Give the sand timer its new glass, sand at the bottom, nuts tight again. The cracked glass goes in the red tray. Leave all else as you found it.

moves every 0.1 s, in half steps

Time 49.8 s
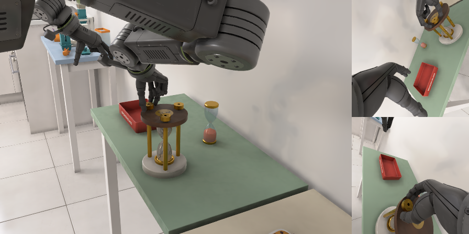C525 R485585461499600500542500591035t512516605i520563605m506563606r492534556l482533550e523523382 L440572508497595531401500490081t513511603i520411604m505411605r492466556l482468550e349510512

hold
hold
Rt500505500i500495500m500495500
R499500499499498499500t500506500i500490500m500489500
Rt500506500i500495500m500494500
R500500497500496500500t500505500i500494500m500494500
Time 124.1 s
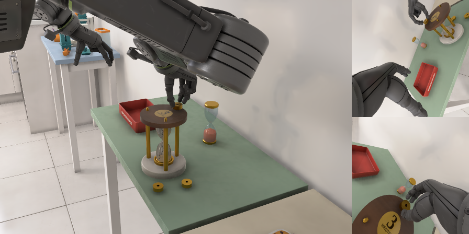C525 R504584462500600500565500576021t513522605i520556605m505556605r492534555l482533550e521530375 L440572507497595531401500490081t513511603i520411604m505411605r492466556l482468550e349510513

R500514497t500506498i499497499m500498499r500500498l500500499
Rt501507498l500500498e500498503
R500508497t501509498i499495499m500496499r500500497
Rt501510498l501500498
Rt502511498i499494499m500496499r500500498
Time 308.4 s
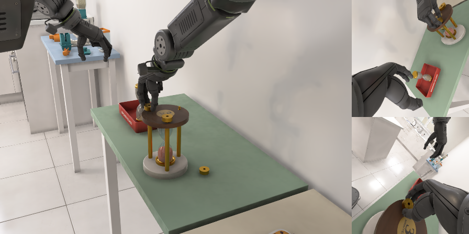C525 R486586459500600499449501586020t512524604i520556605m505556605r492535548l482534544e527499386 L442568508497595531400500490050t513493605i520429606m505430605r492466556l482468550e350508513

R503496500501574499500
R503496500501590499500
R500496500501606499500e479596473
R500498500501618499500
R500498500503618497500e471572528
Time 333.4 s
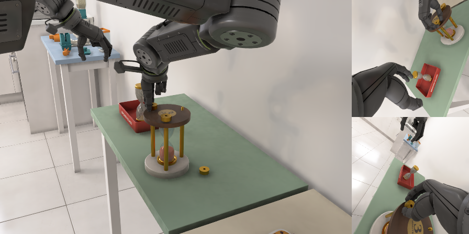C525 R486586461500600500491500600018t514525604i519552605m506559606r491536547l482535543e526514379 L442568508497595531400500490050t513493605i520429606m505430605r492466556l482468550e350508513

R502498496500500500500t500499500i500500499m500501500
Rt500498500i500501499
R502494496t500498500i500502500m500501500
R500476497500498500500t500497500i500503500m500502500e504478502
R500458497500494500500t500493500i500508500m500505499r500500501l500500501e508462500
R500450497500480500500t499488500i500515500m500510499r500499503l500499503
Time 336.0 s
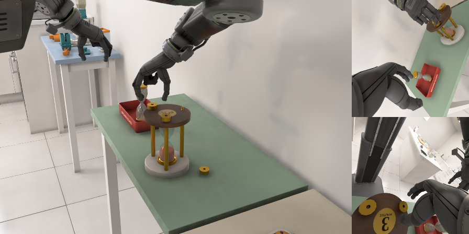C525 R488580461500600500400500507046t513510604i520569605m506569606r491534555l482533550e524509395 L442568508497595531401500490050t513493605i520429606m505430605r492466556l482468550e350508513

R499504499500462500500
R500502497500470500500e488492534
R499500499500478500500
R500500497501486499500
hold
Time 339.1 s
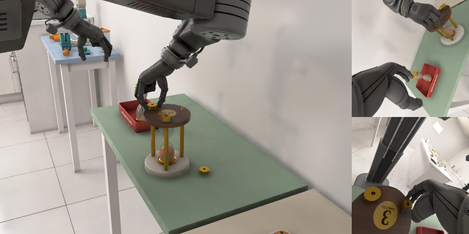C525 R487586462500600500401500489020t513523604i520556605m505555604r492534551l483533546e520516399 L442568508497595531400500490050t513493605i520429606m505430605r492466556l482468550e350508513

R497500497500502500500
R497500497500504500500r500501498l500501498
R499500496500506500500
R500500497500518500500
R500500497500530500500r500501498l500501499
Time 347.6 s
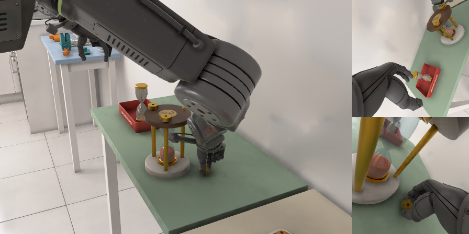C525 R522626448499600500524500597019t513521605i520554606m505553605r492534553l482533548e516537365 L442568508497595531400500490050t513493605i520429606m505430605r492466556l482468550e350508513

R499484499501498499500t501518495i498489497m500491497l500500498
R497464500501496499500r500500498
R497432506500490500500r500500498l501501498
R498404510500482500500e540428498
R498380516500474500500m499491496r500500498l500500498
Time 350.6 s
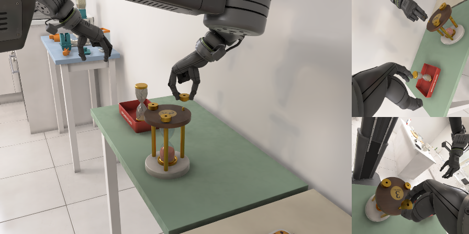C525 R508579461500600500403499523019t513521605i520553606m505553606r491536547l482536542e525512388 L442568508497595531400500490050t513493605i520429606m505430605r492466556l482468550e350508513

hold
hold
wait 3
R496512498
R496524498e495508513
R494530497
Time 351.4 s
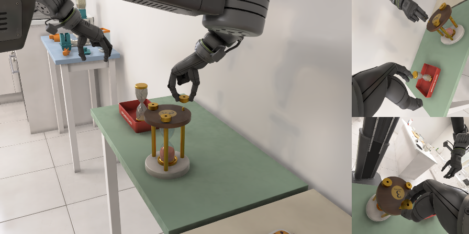C525 R507581461500600500402500522019t513521605i520553606m505553606r491536547l482536542e524513389 L442568508497595531401500490050t513493605i520429606m505430605r492466556l482468550e350508513

R496526498
R497522497
R499518499
hold
R499504499
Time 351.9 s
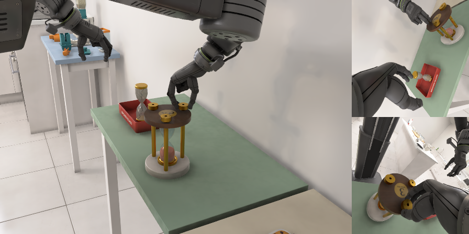C525 R507585461500600500402500522019t513521605i520553606m505552605r491536547l482536542e524515390 L442568508497595531400500490050t513493605i520429606m505430605r492466556l482468550e350508513

Rt501519494i498490496
hold
hold
hold
R499500499500536500500
R499500499500572500500
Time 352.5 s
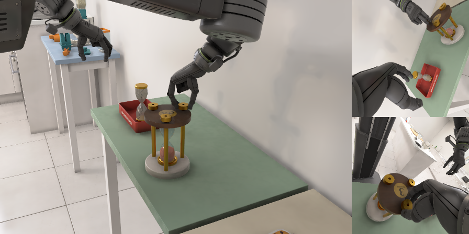C525 R507585461500600499405501530019t513521605i520553605m505552605r491536547l482536542e524515389 L442568508497595531400500490050t513493605i520429606m505430605r492466556l482468550e350508513

R499500499501606499500e522480424
R499500499501620499500
R499500499503618500500
R500500497503610503500
R500500497503598503500
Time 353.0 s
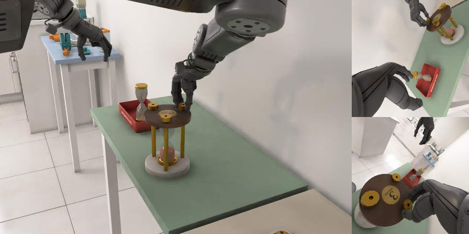C525 R507585461501600499455502589019t512521605i520553605m505552605r491536547l482536542e528509377 L442568508497595531401500490050t513493605i520429606m505430605r492466556l482468550e350508513

R500500497503592503500
R499500499503590503500
R500500497503594500500
R500498497504606499500e485564487
R500498497503618497500
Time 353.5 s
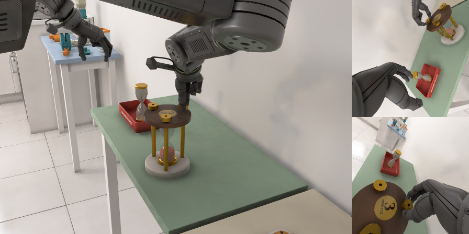C525 R507585461500600498520502598019t511522604i520553605m505553606r491536547l482536542e527513372 L442568508497595531401500490050t513493605i520429606m505430605r492466556l482468550e350508513

R500500497504622499500
R499500499504616499500t505518495
R497500497504582499500
R497500497501546499500
hold
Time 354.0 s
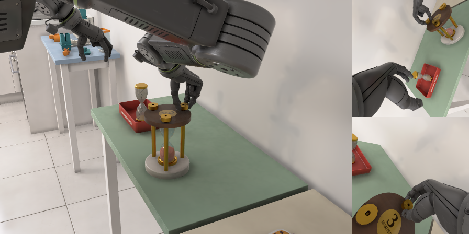C525 R508585461500600500573500569019t511521604i520553605m505553606r491536547l482536542e523524377 L442568508497595531400500490050t513493605i520429606m505430605r492466556l482468550e350508513

hold
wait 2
R499500496t502509498i499495499m500495498
R500498494500494500500t500499500i500499500m500499500
R502496493500464500500i500501500m500501500e512476478
R503496494500430500500t500499500i500501500m500502500
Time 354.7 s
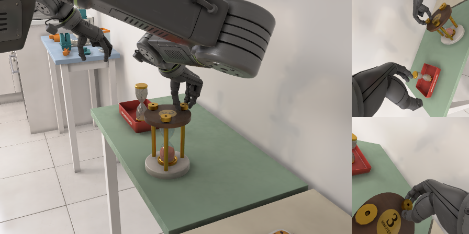C525 R508585460500600500570500571022t511520605i521555606m505554606r491536547l482536542e523524376 L442568508497595531401500490050t513493605i520429606m505430605r492466556l482468550e350508513

R502496496500398500500t500498500i500502500m500502500
R503498497499380501500t500497500i500502500m500503500e523432469
R501498499500376503500t500494500i499508499m500508499r500500502l500499503
R501498499501382501500t501497500i499507499r500499503
R501494501504396502500r500498506l501498504
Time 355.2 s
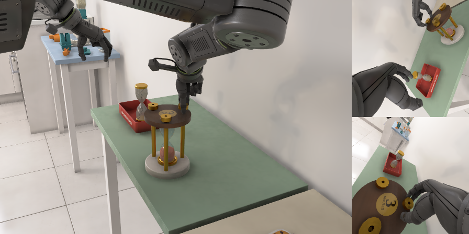C525 R508586460500600498498502600035t512515605i520563605m505562605r491535549l482535545e528511372 L442568508497595531401500490050t513493605i520429606m505430605r492466556l482468550e350508513

R503494503503408500500i500501500m500501500r500499503l500499502
R503494503503408500500i500499500l501498503
R499494501503400500500r500500502
R496494501503384503500l501499502
R497496500503374503500
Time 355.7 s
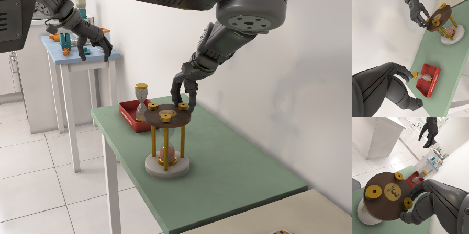C525 R508585460502600498434502575036t512515604i520563605m505563605r492534553l482532549e528509378 L442568508497595531400500490050t513493605i520429606m505430605r492466556l482468550e350508513

R497498500501374504500r500500502
R497498500501386504500l500501501e472524590
R497498500500420503500
hold
hold
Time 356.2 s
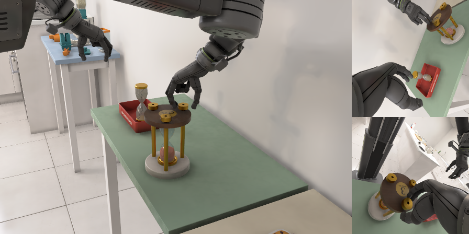C525 R508585461499600500401499515035t512515604i520563605m505563605r492534555l482533550e523514392 L442568508497595531401500490050t513493605i520429606m505430605r492466556l482468550e350508513

hold
hold
hold
hold
R496500498t500503500i500498500m500497500
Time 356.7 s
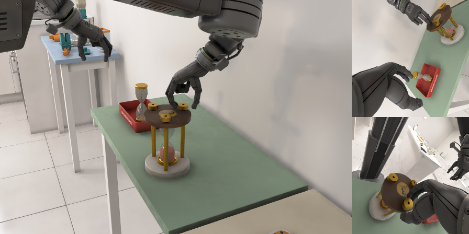C525 R508585461500600500401500513035t512515604i520563605m505563605r492534555l482533550e523514393 L442568508497595531400500490050t513493605i520429606m505430605r492466556l482468550e350508513

R494500497501502499500t500509500i500492500m500492500
Rt500504500i500496500m500497500
Rt501506499i500497500m500498499r500500499l500500499
R499498496500504500500t501512497i499495499m500495498r500500498l500500498
R499498499t502517495i499492498m500492497r500500497
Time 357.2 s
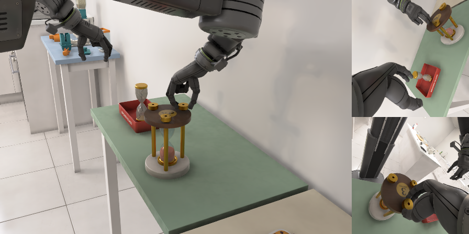C525 R508585460500600500401500515021t512523604i520557605m505557604r492534554l482533549e523514392 L442568508497595531400500490050t513493605i520429606m505430605r492466556l482468550e350508513

R499498499500504500500m500493498l501500498
R499498499500508500500r500500498l501501498
R497496497500538500500t501514496r500500498
R497496497500574500500r500500498l500500498e518488444
R497496497500606500500r500500498l500500498
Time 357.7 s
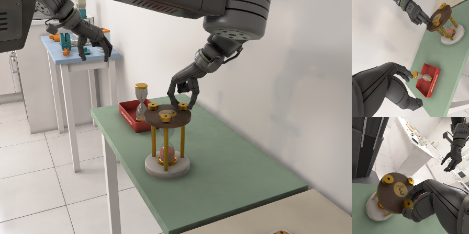C525 R508585460501600499408501539020t512524604i520556605m505556604r492534551l482534546e525514388 L442568508497595531400500490050t513493605i520429606m505430605r492466556l482468550e350508513

R497496497501622499500
R497496497503620500500r500500498l500500498e518454441
R499498499503612500500
R501498499504598502500
R500498497503588503500
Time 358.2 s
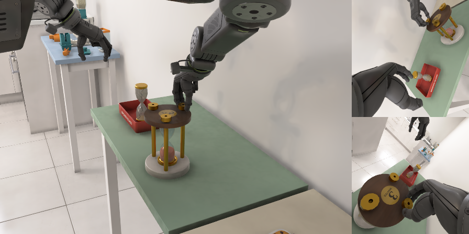C525 R508585460501600499464502593020t512524604i520557605m505556604r492534548l482534544e528504377 L442568508497595531401500490050t513493605i520429606m505430605r492466556l482468550e350508513

R500496500503584503500t502514496i499493498r500501499l500501499
R500496500501586501500
R503496500503600500500
R501496499503612497500
R501496499503618497500t503514496r499501499l500501500e481568515
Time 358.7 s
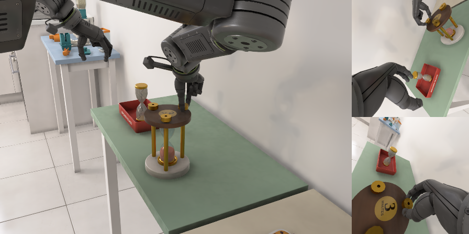C525 R508585460499600498530502595020t512524604i520557605m505556604r492535547l482535543e527513372 L442568508497595531400500490050t513493605i520429606m505430605r492466556l482468550e350508513

R500498500503614497500
R500498500504582499500
hold
hold
hold
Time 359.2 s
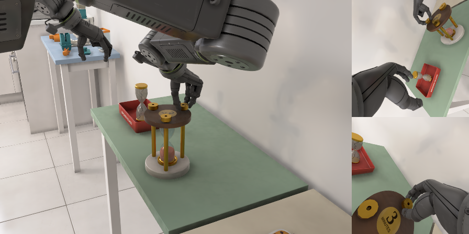C525 R507585460500600500568500573020t513523604i520556605m505556604r491536547l481535543e524521376 L442568508497595531400500490050t513493605i520429606m505430605r492466556l482468550e350508513

hold
R501498499
Rt501508498i499497499m500497499
Rt501500500i500500501m500499500
R503498500500480500500t500499500i500501500m500501500
R503498500500446500500t500499500i500502500m500502500
R503498500499412499500t500499500i500503500m500503500e518452469
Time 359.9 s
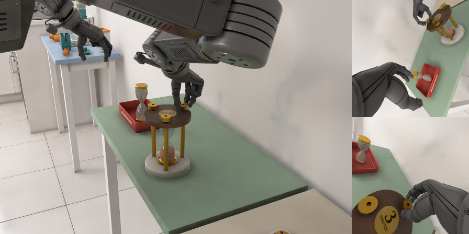C525 R508585460500600500556500583025t514520605i520558605m505557604r491536547l481535543e525520375 L442568508497595531400500490050t513493605i520429606m505430605r492466556l482468550e350508513

R503498497497388500500t500499500i500503500m500503500
R501498499499382501500t499496499i500504500m500504500r500500502l501498502
R500498497500388503500t499496500m500504501r500499503l500499502e516418520
R499496499503400503500r500498506l500498505
R500496500504412502500l500500503
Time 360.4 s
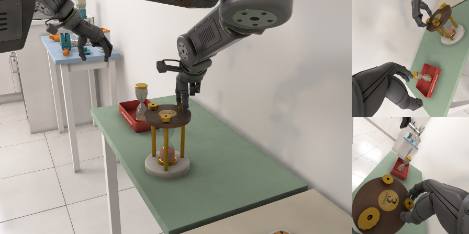C525 R507586460500600498481502598034t513516604i520562605m505562605r491534551l481533546e528506374 L442568508497595531401500490050t513493605i520429606m505430605r492466556l482468550e350508513

R501494501503416500500m500501500
R500494503503410500500r500500502l501500501
R496494501501396501500
R494496500503380503500r500500502l500500501
R496496498503374503500l500500501
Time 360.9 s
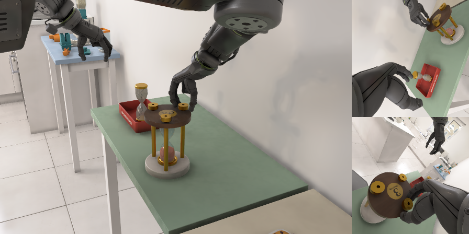C525 R508585460501600499422502562035t512515605i520563605m505563605r491533555l482533548e527508380 L442568508497595531401500490050t513493605i520429606m505430605r492466556l482468550e350508513

R497498500503378503500l500500501e474534586
R497498500501402504500
R497500500500440503500
Rl501500501
hold
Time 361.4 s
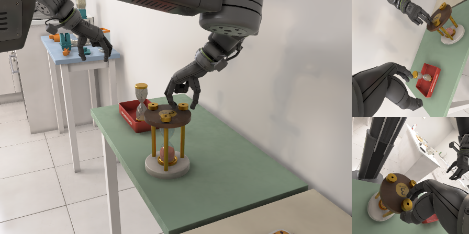C525 R507585461499600500401499514035t512515605i520563605m505563605r491533555l482533549e523513392 L442568508497595531400500490050t513493605i520429606m505430605r492466556l482468550e350508513

hold
Rl500499500
hold
R499498499
Rt500506500i500495500m500494500
Rt500511500i500490500m500489500
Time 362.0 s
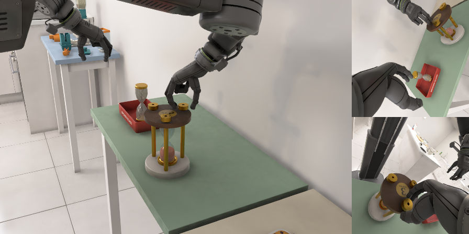C525 R507585461499600500401500514032t513517605i520561605m505562605r491533555l482532550e523513393 L442568508497595531400500490050t513493605i520429606m505430605r492466556l482468550e350508513

R500498497501502499500t500505499i499499500m500498499
Rt500500499i500499500m500499500
R500500497500504500500t501505499i499497500m500497499
R499498496500504500500t501512498i499493499m500493499r500501498l500501498
Rt501517496i499491498m499491497r500500497l501500498
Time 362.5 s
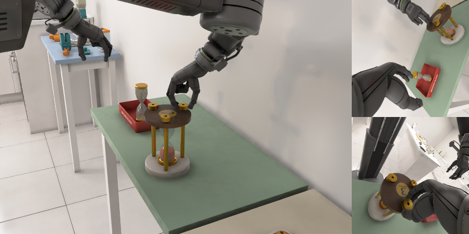C525 R508585461500600500401500516021t513522604i520557606m506556605r491534555l482533549e524513392 L442568508497595531401500490050t513493605i520429606m505430605r492466556l482468550e350508513

R500498497500504500500l501501498
R499498499500522500500t502517495i499491498m500491497r500500498l501501498
R497498497500558500500r500500498e515488458
R497498497500594500500i499491497r500500498l500500498
R499498496501618499500
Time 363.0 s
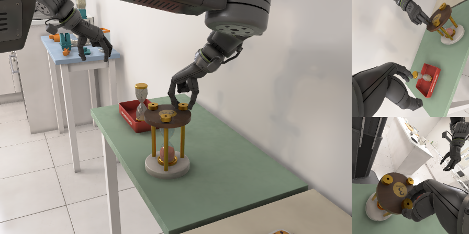C525 R508585461501600499409501541019t512523604i520556605m506555605r491534551l482534546e526511386 L442568508497595531400500490050t513493605i520429606m505430605r492466556l482468550e350508513

R499498496501624499500r500500498l500500498
R500498497503616500500e515438464
R500498497503602503500r500501498l500501498e510438488
R500498497503588503500e506466486
R500498497503580503500
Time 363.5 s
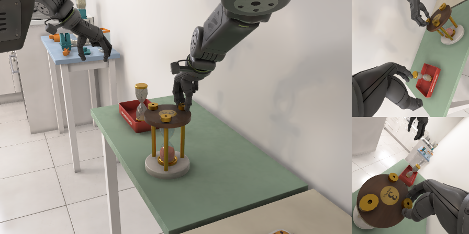C525 R508585460501600499465501594019t512523604i521556605m506555605r492534548l482535543e529501378 L442568508497595531401500490050t513493605i520429606m505430605r492466556l482468550e350508513

R501498499501578501500
R501498499503588500500i498492498r500501499
R501498499501602499500
R501498499503614497500
R501498499503620497500e481560529
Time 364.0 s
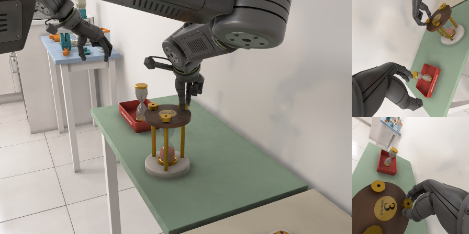C525 R508585460499600499528502596019t512523604i520556605m506555605r492535548l482535543e527514372 L442568508497595531400500490050t513493605i520429606m505430605r492466556l482468550e350508513

R499498499503602497500
R500498500503566497500
hold
hold
R501498499500502500500
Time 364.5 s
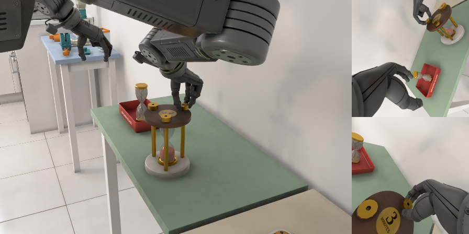C525 R508585460500600500568500574020t512523604i520555605m506554605r492535548l482535543e525520377 L442568508497595531400500490050t513493605i520429606m505430605r492466556l482468550e350508514

hold
Rt503513497i499494499m499494498r500501499
R501500499500498500500t501505499i500498499m500498499r500501500
R501498499500492500500t500499500i500501500m500501500r500499500
R501498499500462500500t500499500i500502500r500499500e510476485
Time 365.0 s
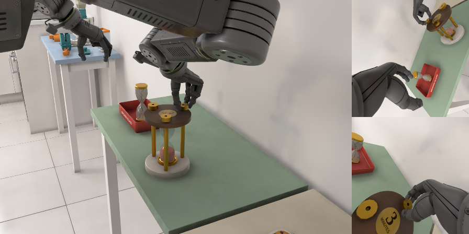C525 R508585460500600500567500574022t512521605i521556605m506555605r492536547l482535543e525520377 L442568508497595531400500490050t513493605i520429606m505430605r492466556l482468550e350508513

R501498499499428501500t500499500i500502500m500502500
R503498497499398501500t500499500i500503500m500503500
R503498497499382501500t500496499i500506500m500507500r500500501l500500501e519428485
R500498497501384501500r500499503l501498502
R499498499501396501500t500497500l500499504
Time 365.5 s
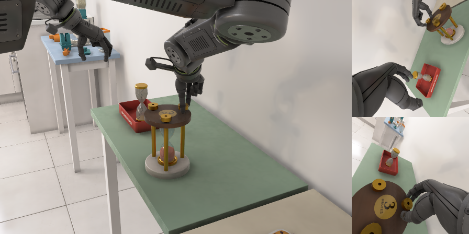C525 R508586460500600498508502600032t512517604i520562605m506562605r492535549l482534544e528509373 L442568508497595531401500490050t513493605i520429606m505430605r492466556l482468550e350508514

R500496500503412500500r500499505l500499503e504422551
R501494501503422500500r500500504e501460535
R500494503503420500500r500500503l500500501
R497496500503410500500r500500502l500500501
R496496498503392503500r500500502
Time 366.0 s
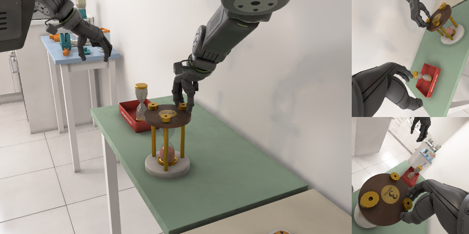C525 R508586460501600498449502586035t512515605i520563605m506563605r492534554l482533547e528503379 L442568508497595531400500490050t513493605i520429606m505430605r492466556l482468550e350508513

R496496498501376504500l501500501
R494498500501374504500l501500502e475544576
R496498501503382503500
R497498500501416501500
Rl500500501
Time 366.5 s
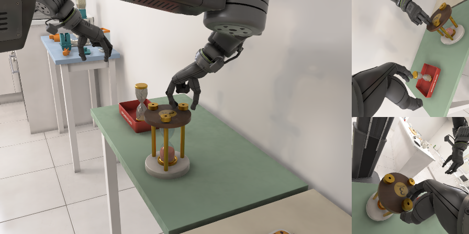C525 R508585461500600500403500522035t512515605i520563605m506563605r492534555l482533549e524512391 L442568508497595531401500490050t513493605i520429606m505430605r492466556l482468550e350508513

hold
hold
hold
hold
hold
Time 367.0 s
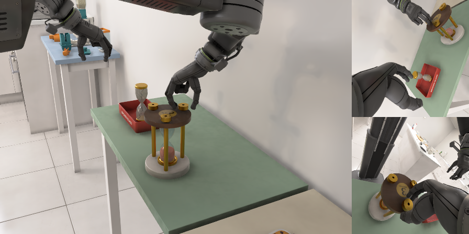C525 R508585460500600500401500515035t512515605i520563605m506563605r492534555l482533550e523513393 L442568508497595531400500490050t513493605i520429606m505430605r492466556l482468550e350507513

Rt500503500i499498500m500498500
Rt500509500i499492500m500492500
R497498497500502500500t501502500i500498500m500499500
Rt501508499i500497500m500496499r500500499l500500499
R499500499500504500500t500504500i500496500m500495500r499500500l500499500
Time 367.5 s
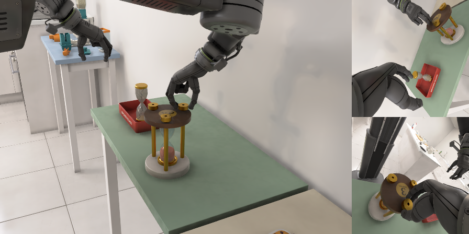C525 R508585460500600500401500516025t513521605i520559605m506559605r492534555l482533550e524513392 L442568508497595531400500490050t513493605i520429606m505430605r492466556l482468550e350507513

Rt500502500i500495500m500495500l500499500
Ri500499500m499500500
R500498497501508499500t500508498i500497499m500498499r500500499l500501499
R500498497501540499500t501514496i499495498m500495498r501500498l501501498
R497498497500578500500t501518495i499492498m500493497r501500497e520484442
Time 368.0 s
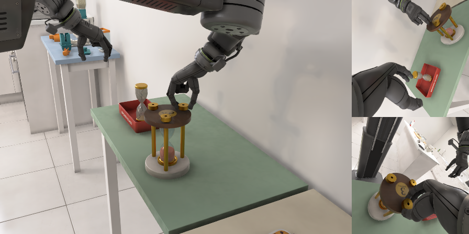C525 R508585461501600500403501522021t513523604i520556605m505556605r491534554l482533549e524513391 L442568508497595531400500490050t513493605i520429606m505430605r492466556l482468550e350508513

R497498497500610500500t502516495l501500498
R497496497500624500500t502517495i498491498m500493497r500500498l500500498
R497498497503618500500r500500498l500500498e517446454
R500498497503606500500t502516495r500500498l500500498
R500498497504592502500e507440499
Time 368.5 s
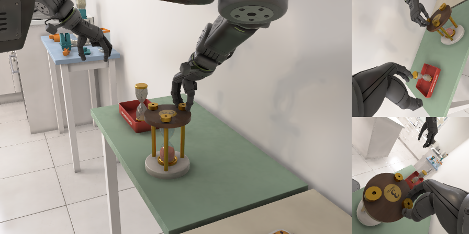C525 R508586460502600499448502585020t512524604i520556605m506556605r492534551l482533546e528503379 L442568508497595531401500490050t513493605i520429606m505430605r492466556l482468550e350507513

R500498497503580503500r500500498l500500498
R500498500503576503500
R503496500501578501500
R503496500503592500500t503516495r499501499l500501499
R501496499503608497500
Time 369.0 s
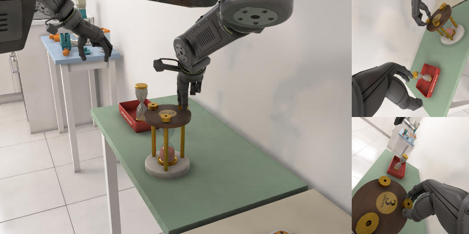C525 R508586460499600498502502600020t512524604i520556606m506556605r492534549l482533544e528507374 L442568508497595531400500490050t513493605i520429606m505430605r492466556l482468550e350508514

R501498499503618497500e481576507
R500498500503618497500m499493498r500501499l500501499e482556536
R500498500504588499500
hold
hold
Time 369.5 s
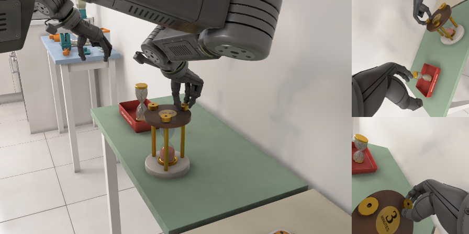C525 R508586460500600500565500576020t513523604i520555605m505555605r492535548l482535543e525518377 L442568508497595531400500490050t513493605i520429606m505430605r492466556l482468550e350508514

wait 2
Rr500501499
Rt501510498i500496499m500497499
Rt500501500i500499500m500499500r500499500
R504498499499482499500t500499500i500501500m500501500r500499501
R503498497499448499500t500499500i500502500m500502500e510470479
